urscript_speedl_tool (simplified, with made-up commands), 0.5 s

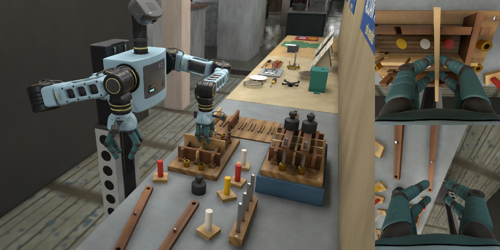R -191 476 898, 0 100 0, -100 0 5, 28, tips 19 -22 131, 19 22 131, -19 22 131, -19 -22 131. L 75 602 1254, 0 100 1, -39 1 -92, 1, tips 19 8 131, 19 -10 131, -19 -10 130, -19 8 131. Base. Camera 693, 0 39 92, 100 0 0

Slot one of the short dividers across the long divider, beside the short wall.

right: speedl(in_tool([0.000, 0.000, 0.000, 0.00, 0.00, 0.00]), a=5)
right: rq_move(192)
right: set_thumb([0.000, 0.000, 0.000])
right: set_index([0.000, 0.000, 0.000])
right: set_middle([0.000, 0.000, 0.000])
right: set_ring([0.000, 0.000, 0.000])
left: speedl(in_tool([0.001, 0.000, 0.024, 0.00, 0.00, 0.00]), a=5)
left: rq_move(255)
left: set_thumb([0.000, 0.002, 0.002])
left: set_index([0.000, 0.000, -0.002])
left: set_middle([0.000, 0.001, -0.002])
left: set_ring([0.000, 0.000, 0.000])
set_base([0.000, 0.000, 0.000])
